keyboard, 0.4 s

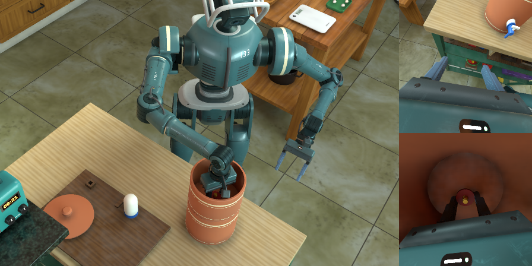R 160 1390 943, 0 100 1, -91 0 -42, 40. L 455 1488 1127, -40 67 -63, -85 -1 53, 80. Base. Camera 1571, 6 75 66, 100 -8 0

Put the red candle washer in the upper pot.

R> d1 w1 z13
